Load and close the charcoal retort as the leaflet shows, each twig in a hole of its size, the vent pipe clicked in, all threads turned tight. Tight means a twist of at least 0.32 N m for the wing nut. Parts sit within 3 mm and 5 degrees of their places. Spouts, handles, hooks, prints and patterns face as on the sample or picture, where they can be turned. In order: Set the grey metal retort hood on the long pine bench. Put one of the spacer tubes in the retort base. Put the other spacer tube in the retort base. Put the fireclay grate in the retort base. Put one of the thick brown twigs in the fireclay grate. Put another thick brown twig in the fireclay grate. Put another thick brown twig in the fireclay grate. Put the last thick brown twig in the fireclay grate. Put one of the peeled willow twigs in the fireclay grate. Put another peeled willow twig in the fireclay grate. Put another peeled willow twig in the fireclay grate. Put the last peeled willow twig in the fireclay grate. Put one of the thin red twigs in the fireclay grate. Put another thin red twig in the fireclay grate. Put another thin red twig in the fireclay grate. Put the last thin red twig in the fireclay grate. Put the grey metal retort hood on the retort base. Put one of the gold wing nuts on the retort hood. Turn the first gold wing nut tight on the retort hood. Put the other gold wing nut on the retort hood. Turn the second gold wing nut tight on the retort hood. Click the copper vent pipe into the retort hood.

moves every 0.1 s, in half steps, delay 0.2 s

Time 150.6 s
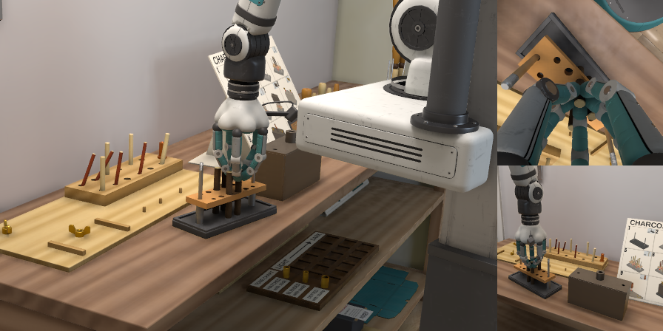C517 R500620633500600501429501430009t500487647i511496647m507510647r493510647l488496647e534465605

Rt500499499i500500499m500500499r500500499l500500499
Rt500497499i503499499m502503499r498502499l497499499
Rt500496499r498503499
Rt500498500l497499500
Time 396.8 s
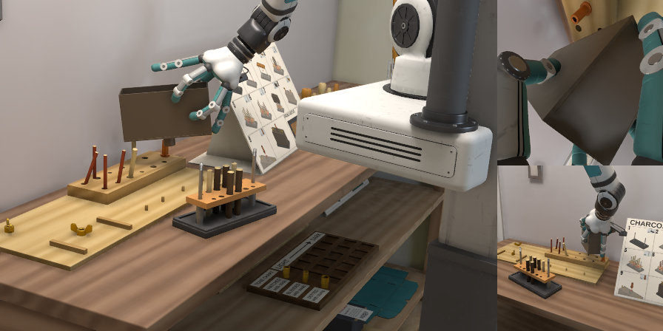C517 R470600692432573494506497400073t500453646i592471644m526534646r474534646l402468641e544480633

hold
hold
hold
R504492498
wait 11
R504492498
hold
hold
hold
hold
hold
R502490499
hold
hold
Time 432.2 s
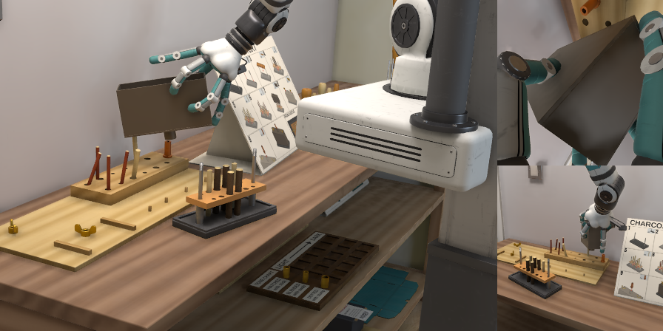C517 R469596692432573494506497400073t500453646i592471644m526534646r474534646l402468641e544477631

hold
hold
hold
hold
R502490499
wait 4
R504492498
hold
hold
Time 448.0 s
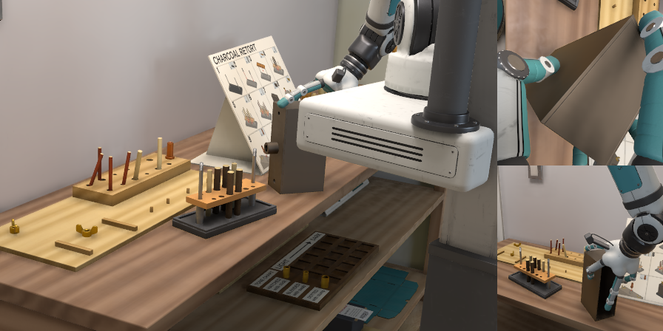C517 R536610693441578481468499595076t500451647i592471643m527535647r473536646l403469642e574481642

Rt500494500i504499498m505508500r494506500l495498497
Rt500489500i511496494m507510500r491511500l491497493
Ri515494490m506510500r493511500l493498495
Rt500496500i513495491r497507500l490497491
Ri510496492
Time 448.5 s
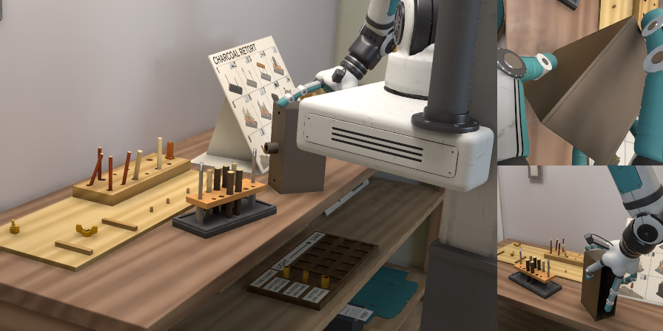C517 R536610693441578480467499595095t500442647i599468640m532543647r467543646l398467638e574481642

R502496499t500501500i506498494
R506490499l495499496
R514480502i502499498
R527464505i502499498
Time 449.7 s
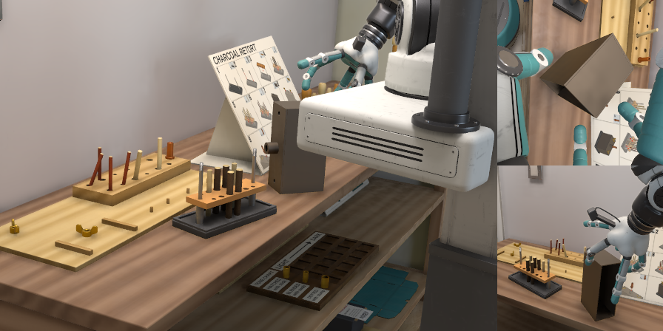C517 R547592690446581476465505594102t500441647i613464629m535547647r465548646l387464629e577471631

R500434419481488465500
R490438421482486453500
R478444424486484441500
R466460436495484432500
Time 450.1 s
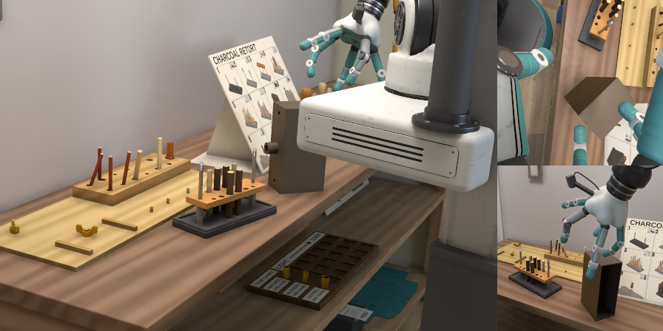C517 R548578673465586463462523590102t500441647i613464629m535547647r465548646l387464629e573460616

R458476453506484427500
R450498477520484429500
R443520500531484435500
R439540520541484446500
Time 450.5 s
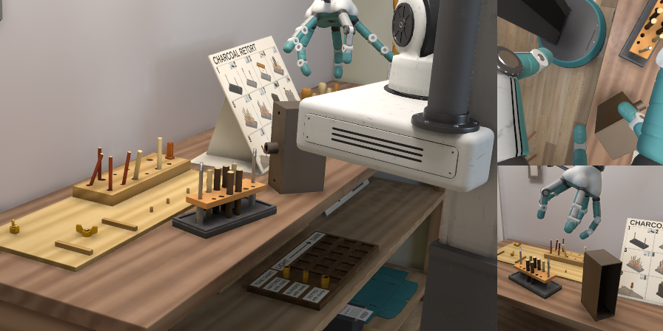C517 R543569659514590459469543585102t500441647i613464629m535547647r465548646l387464629e563456605

R439554535545484455500
R445562548542484467500
R448566555538486478500
R455568561533488487500
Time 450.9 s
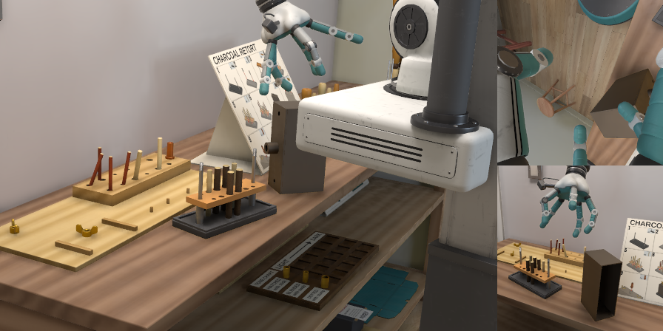C517 R531577663555582488475530592102t500441647i613464629m535547647r465548646l387464629e546461608

R461566562528490494500
R469558556522492496500
R475550547518494496500
R484534532513496499500
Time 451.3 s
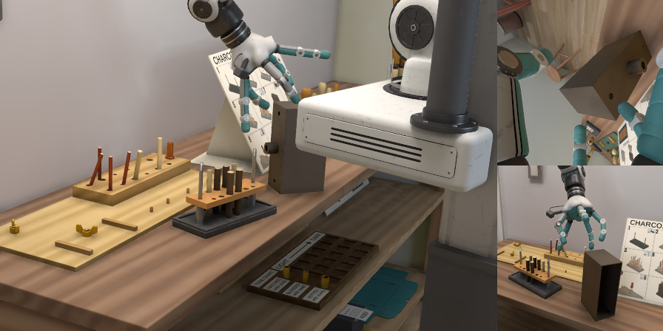C517 R521591677566574514469510595102t500441647i613464629m535547647r465548646l387464629e531473616

R491520519509496500500
hold
R503502501
hold
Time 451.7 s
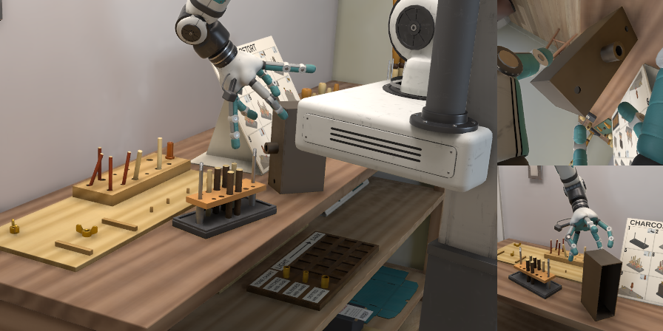C517 R516599685567571524466501594102t500441647i613464629m535547647r465548646l387464629e525481621

hold
hold
R510504502
R518512505
R527522510
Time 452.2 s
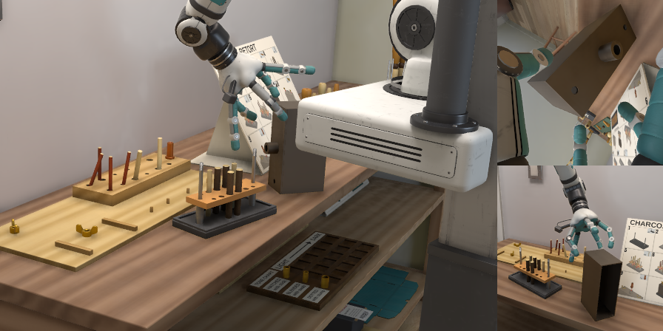C517 R516600685566571524465500594102t500441647i613464629m535547647r465548646l387464629e525481621

R534530511
R535534513
R531530510
R523522507
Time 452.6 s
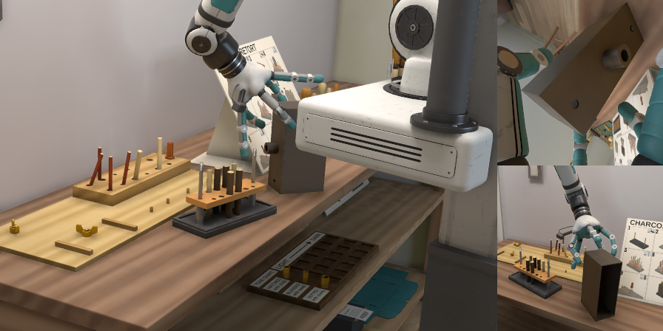C517 R522605687566571524466500594102t500441647i613464629m535547647r465548646l387464629e526483623

R518514505
hold
R504500500
hold
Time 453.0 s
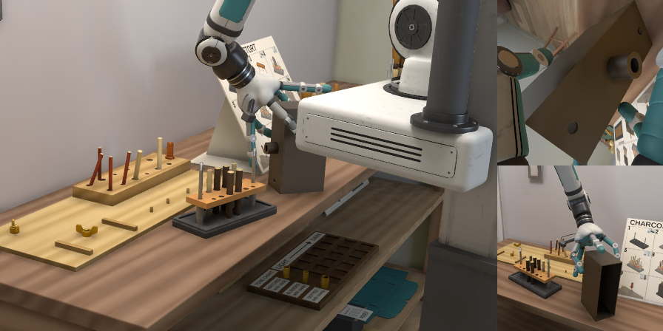C517 R526610689566571524466500594102t500441647i613464629m535547647r465548646l387464629e526485626

Rt500503500m498498500r502497500
Rt500505500m497496500r503496500
Rt500505500r503496500
Rt500505500m497496500r503496500
Rt500505500m497496500r503496500
Rt500505500m497496500r503496500
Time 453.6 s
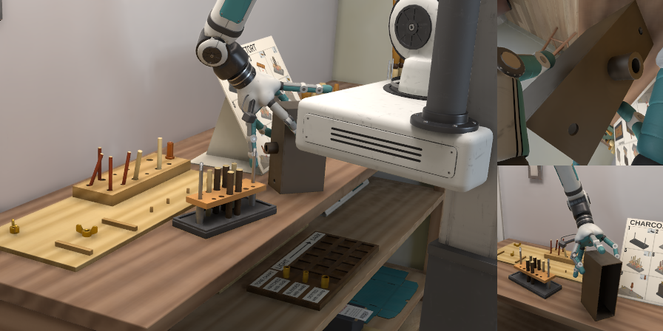C517 R526610689566571524466500594094t500445647i613464629m533544647r468545646l387464629e526485627

Rt500505500m497496500r503496500
Rt500505500m497496500r503496500
R502500499t500505500m497496500r503496500
Rt500505500m497496500r503496500
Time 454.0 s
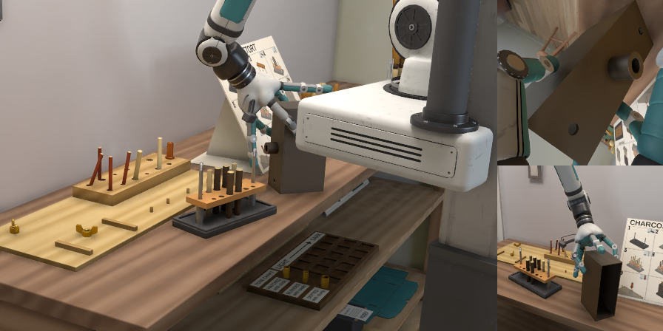C517 R526610689566571524465500594084t500451647i613464629m529540647r471540646l387464629e526485627

Rt500501499m499499499r500499500
Rt500514496i497501503m493490497r506491498l502500501
Rt500526490i494502505m487481492r513481493l504501504
Rt500535485m482474489r518475489l506502505
Ri494502505m485475489r515475489l506502505
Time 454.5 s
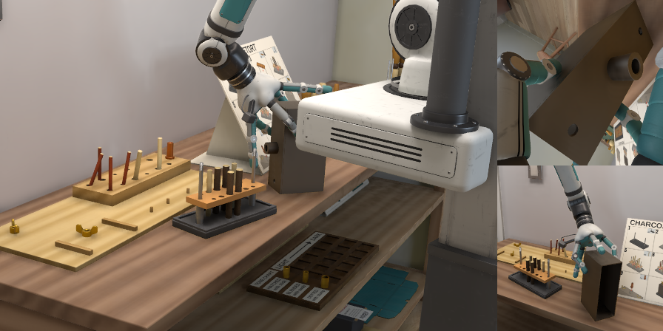C517 R526610689566571524465500594075t500455646i612464630m526537646r474537646l389464630e526485627

Rt500534485i494502505m487474490r513474490l506502505
Ri494502505m489474490r511474490l506502505
Ri494502504m489473490r510474490l506502504
Ri494502504m490473490l506502504
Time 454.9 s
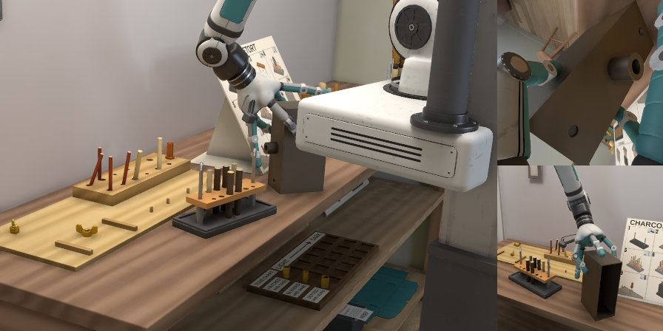C517 R526610689566571524465500594070t500456646i604467637m522536646r478536645l396466637e526485627

R502492499i493502504r509473490l506502504
R502484499i493502504m491473490l507502504
R506472499496502500500i493502504r508473490
R510464498488504503500i494502503m491472490
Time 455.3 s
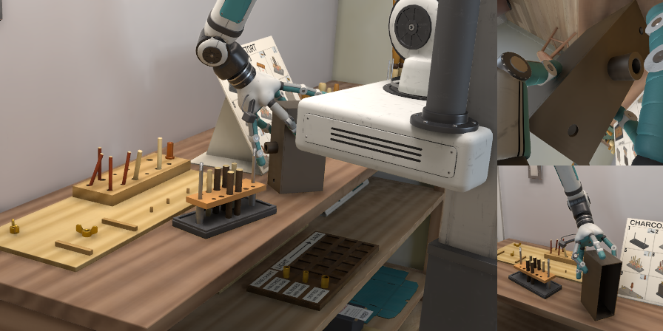C517 R526610689566571524465500594070t500455646i597469641m523536646r478536645l402468641e526485627

R521462497473510508500i495501502r507472490l504501502
R536468497454518515500
R542482496440522523500m492472490r506472490l503501501
R540496497439522535500
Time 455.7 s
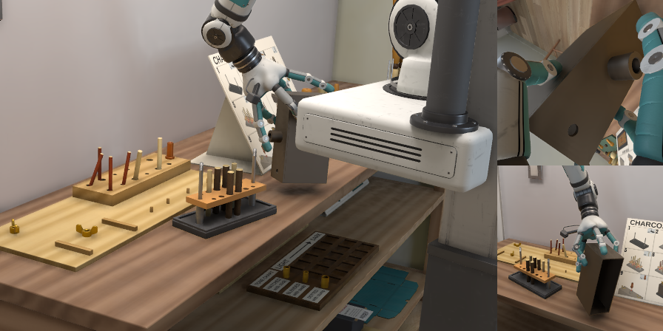C517 R529603688564576510470513595070t500455646i590471645m523536646r478536645l408470644e531481626

R532506498446520545500
R526510503453520555500m494472490r505472490l501500500
R520514510463518562500
R518518516471516566500
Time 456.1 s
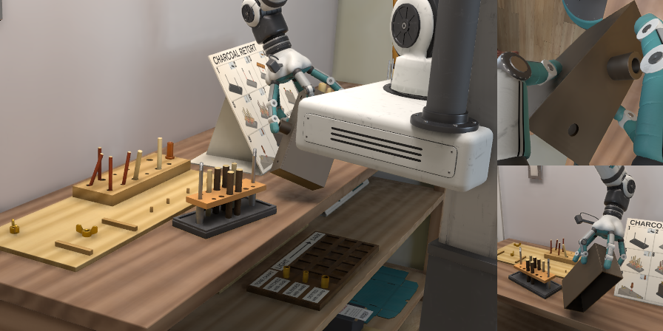C517 R536603686539586467476545586070t500455646i589471645m523536646r478536645l410471645e543483635

R517524523484516569500m495472490r504472490
R517528532496518572500
R518532538507520572500m496472490r503472490
R522538543517520569500
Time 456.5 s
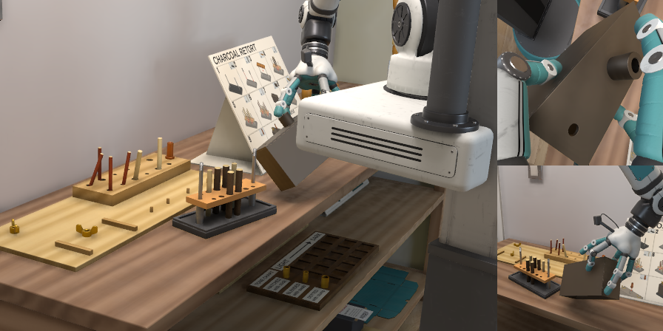C517 R538608690490586449463544582071t500455646i589471645m523536646r477536645l411471645e558488644

R526544545526520561500m497471491r503472491
R526546541527518549500
R520540528521514532500
R510530513512508516500m499471490r502472491
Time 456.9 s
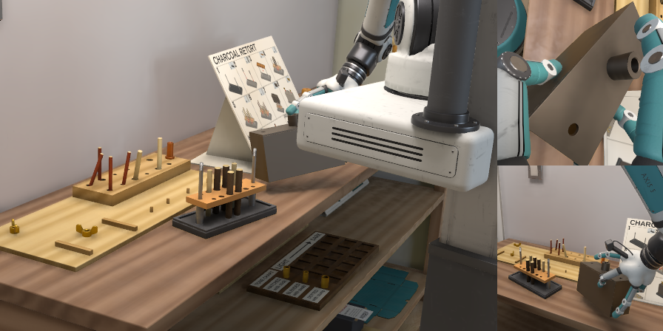C517 R541617700444576466461512591070t500455646i589471645m523535646r477535645l411471645e574495651

R504516503505504506500
hold
Rm500471490r501472491
hold
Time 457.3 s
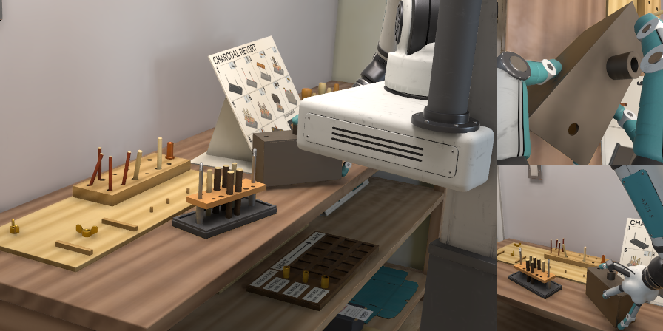C517 R543623704434571475465501594070t500455646i589471645m523535646r476535645l411471645e579501653

hold
R499498498499500503500m501471490r500472491
hold
R498500496499500503500
R498504496498500505500m502471490r499472491
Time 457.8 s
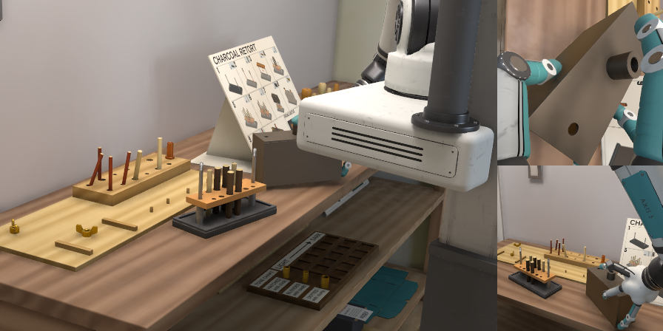C517 R543623704434571474465501594071t500454646i589471645m523535646r476535645l411471645e580501653

R498508496497500508500
R498510496m503471490r498472491
R501506497
R501504497
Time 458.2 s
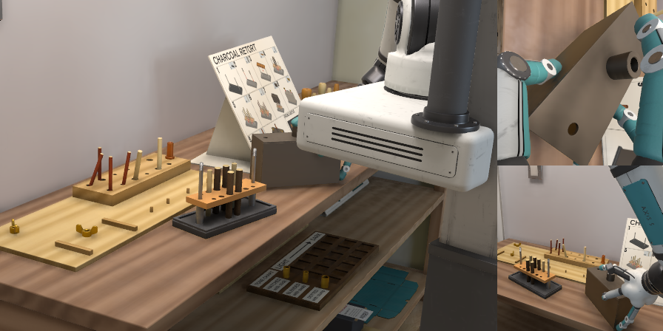C517 R542625704432568473465501594071t500454646i589471645m523535646r476535645l411471645e580504655

Rm504471491r497472492
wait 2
Rm505471491r496472492
R501498497t500528490m502478493r500479494
Rt500510498m499494499r500494499
Rt500499500m500501500r499500500
Rr499500500
Rm501500500r499500500
Rt500500499m502500500r499500500
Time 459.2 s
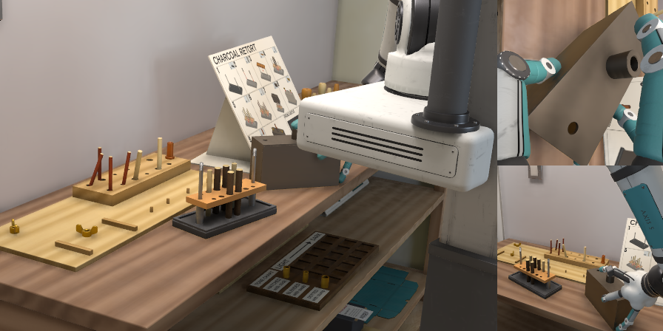C517 R542626704432568474465501594073t500452646i589471645m523536646r476535645l411471645e580505655

Rt500498500i502500499m503502500r497503500l498500499
Rt500494500i509497495m508508500r493507501l491497496
Rt500489501i513496493m509511500r491510501l489497494
Ri517495489m508510500r492509501l481494488
Rt500495500i514496490r495506500l484496490
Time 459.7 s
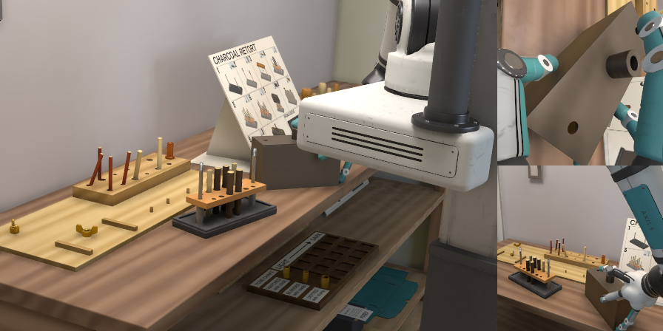C517 R542626704431568473465501594089t500445646i596469641m530542646r470542646l408469644e580505655

Rt500500499l477494482
Rt500501500i506498495l478495482
R509496500m501500500l479495482
R518484505i503499498l493498493
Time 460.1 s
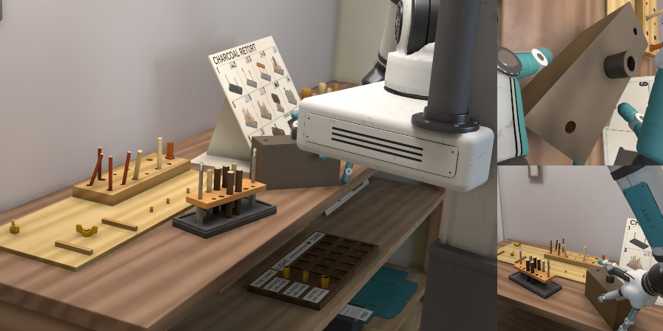C517 R542626704432568473465501594102t500441646i610465632m534548646r466547646l390464632e580505655

R533464509l502500502
R541452512l505501505
R534448506501498497500l504501504
R517448494498496492500
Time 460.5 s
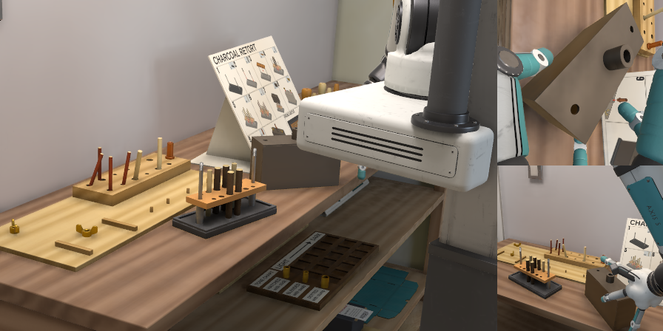C517 R547621706431568474465501594102t500441647i613464629m535548646r466548646l384462625e582503654

R489438476497492484500
R464432461495486476500
R438434456496482469500
R418442457499482465500
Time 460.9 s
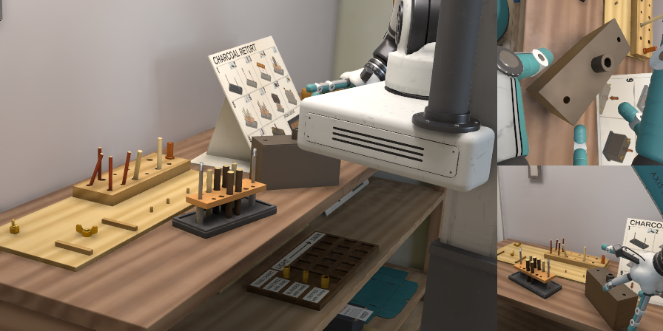C517 R549609703439573470461505592102t500441647i613464629m535548646r465548646l387463629e582494650

R403454463503482463500
R397466469508482465500
R392476473511486471500
R391482474514488474500
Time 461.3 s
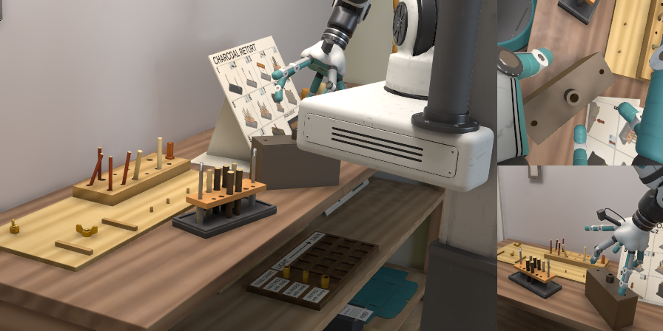C517 R531598695465586464452516586102t500441647i613464629m535548646r465548646l387463629e567480640

R392488477516488477500
R391494480518490481500
R390500483519492484500
R390504483518492487500
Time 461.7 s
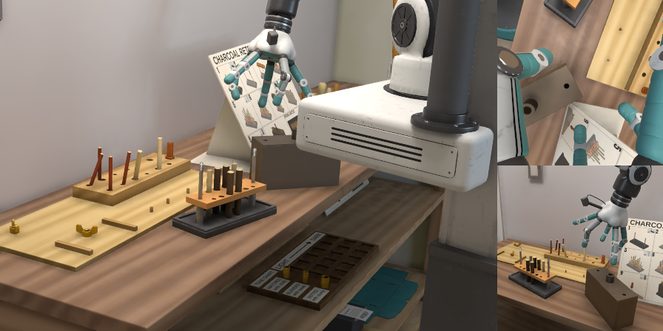C517 R508596690486595471447517583102t500441647i613464629m535548646r465548646l387463629e551476633

R392508482518492492500
R391512485519492493500
R393520488518494496500
R398528490516494497500
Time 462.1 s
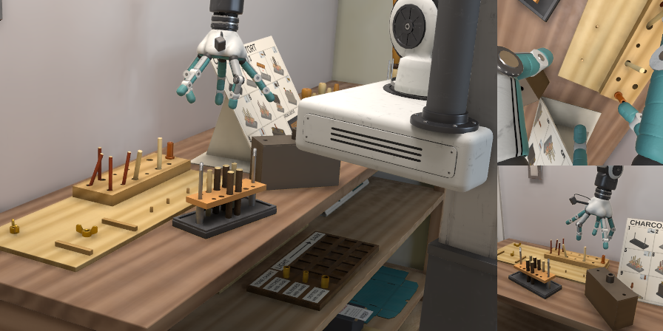C517 R484597687496599485444511582102t500441647i613464629m535548646r465548646l387463629e537478628

R411530493514496498500
R425526495513496499500
R448518498509496500500
R471510498505498502500
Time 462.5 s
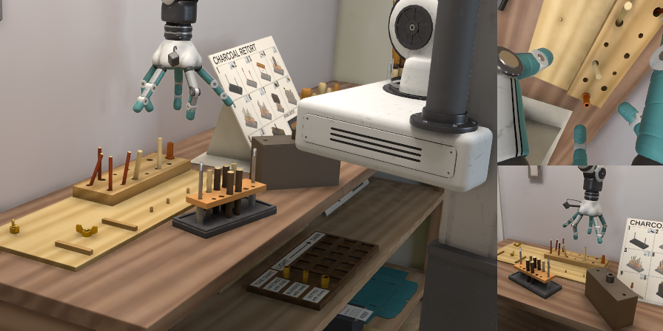C517 R462603685500600496441503581102t500441647i613464629m535548646r465548646l387463629e524486626

R488502499
hold
R503498501
hold
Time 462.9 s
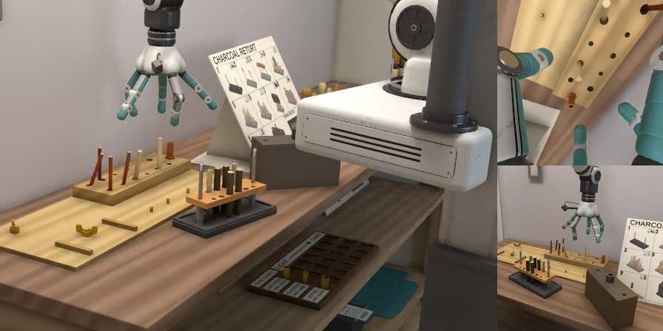C517 R456606685500600499440500580102t500441647i613464629m535548646r465548646l387463629e520490625

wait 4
R503498501
hold
hold
hold
Rt500498501i499500501m501502501r499501501l502501502
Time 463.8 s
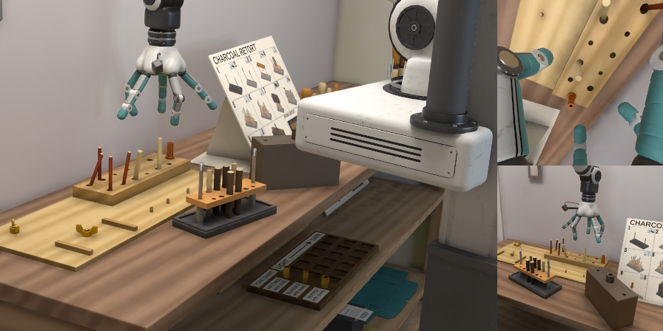C517 R456606686500600499440500580102t500441647i613464629m535548646r465548646l387463629e520491625

Rt500491502i493502506m505508502r495507502l508503507
Rt500482502i483505512m512516502r488516502l517506513
Rt500477500i477507515m515521500r485521500l523507515
Rt500480498i480507511m513518498r487518498l520506512
Rt500487498
Rt500492499l506502503
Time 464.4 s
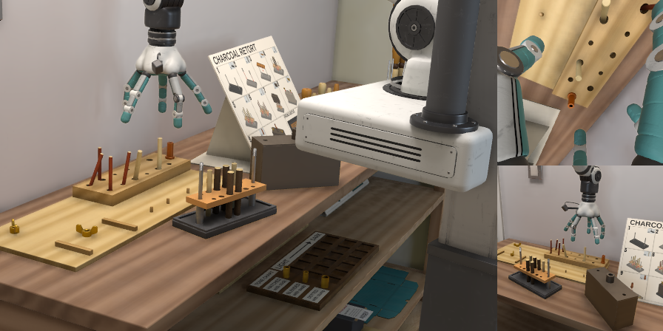C517 R456606686500600499440500580138t500424649i598468640m545563649r455562649l401468640e520491625

Rt500496499l503501501
Rt500500499
Rt500507500i495501501m498497500r502497500l504501500
Rt500511500i492502501m496494500r504494500l507502500
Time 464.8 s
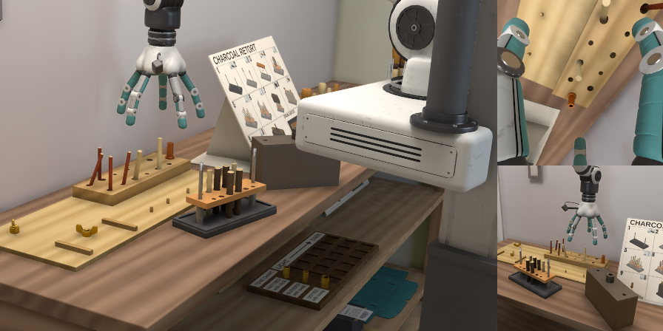C517 R456606686500600499440500580158t500409647i586472646m553573647r448572647l414472647e520491625

Rt500512500i490503500m494492500r506492500l509503500
Rt500509500i490503500m494492500r506492500l510503500
Rt500506500i490503500m494492500r506492500l510503500
Rt500505500i490503500m494492500r506492500l510503500
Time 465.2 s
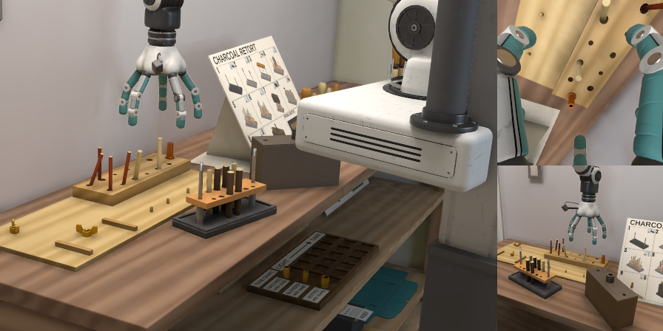C517 R456606686500600499440500580147t500420647i578474647m549567647r452566647l421474647e520491625

Rt500504500i489504500m494491500r506491500l510504500
Rt500505500i490503500m494491500r506491500l510504500
Rt500506500i490503500m494491500r506491500l510504500
Rt500508500i489503500m493491500r507491500l510503500
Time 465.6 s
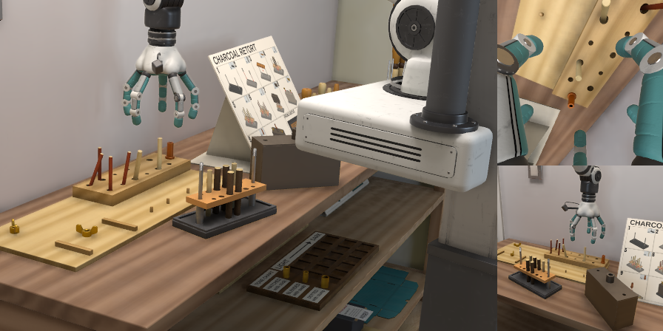C517 R456606686500600499440500580126t500428647i566478647m541557647r459556647l433478647e520491625

Rt500508500i489504500m493491500r507491500l511503500
Rt500508500i489504500m493491500r507491500l511503500
Rt500508500i489504500m493491500r507491500l511504500
Rt500509500i489504500m493491500r507491500l511504500
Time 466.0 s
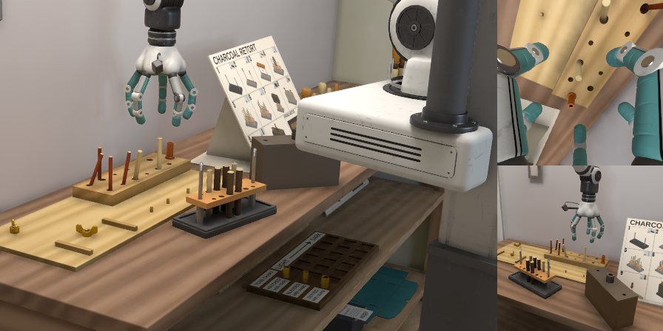C517 R456606686500600499440500580103t500436647i554482647m534546647r467546647l445482647e520491625

Rt500509500i489504500m493490500r507490500l511504500
Rt500510500i489504500m493490500r507490500l512504500
Rt500510500i489503500m493490500r507490500l512504500
Rt500511500i488503500m493490500r507490500l512504500
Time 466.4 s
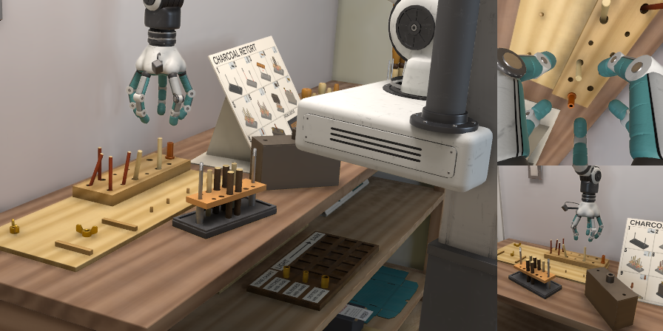C517 R456606686500600499440500580078t500447647i541487647m526536647r475535647l458487647e520491625

Rt500511499i488504499m493490499r507490499l511503499
Rt500511499i488504499m493490499r507490499l511503499
Rt500511500i494502500m496495500r504495500l506502500
Rt500511500i495502500m497496500r503496500l505502500
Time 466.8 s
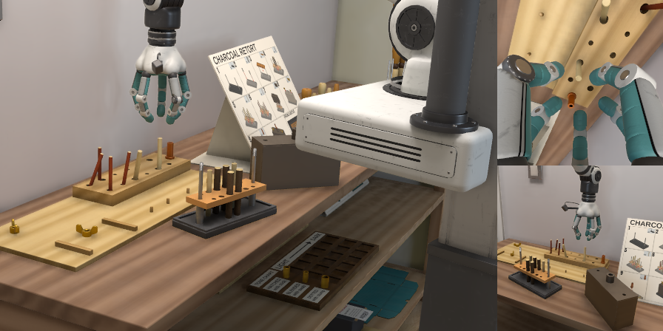C517 R456606686500600499440500580047t500461647i526491647m516523647r484522647l473491647e520491625

Rt500511500i496501500m497496500r502497500l504502500
Rt500509500i499500500m499499500r501499500l502501500
Rt500507497i487504494m492489494r508489494l513504494
Rt500501500i499500500m499499500r501499500l501500500
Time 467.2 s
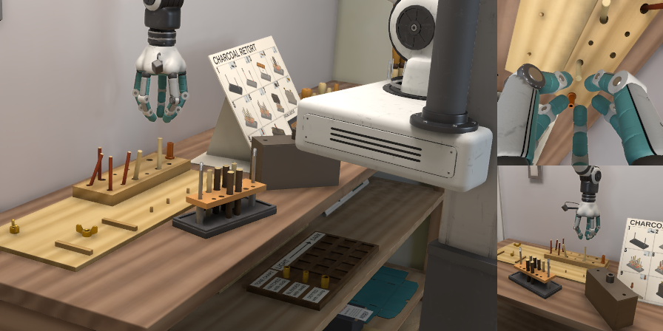C517 R456606686500600499440500580031t500473647i520493647m513518647r487517647l479493647e520491625

Rt500502501
Rt500506497i493502496m496494496r504494496l507502496
Rt500518490i478507485m486481485r514481485l523507485
Rt500500501i503499501m502502501r498502501l498499501
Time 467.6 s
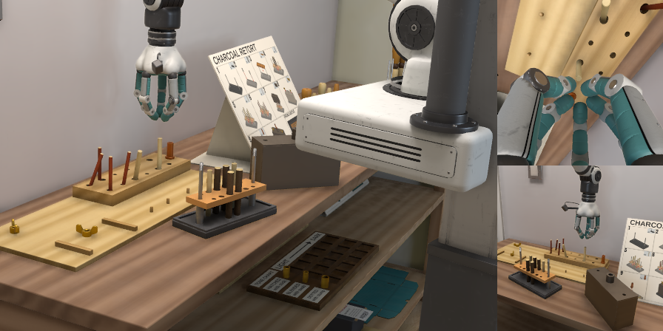C517 R456606686500600499440500580021t500478646i516495646m510514646r490514646l484495646e520491625

hold
Rl490498505
hold
Ri502500501r499502501
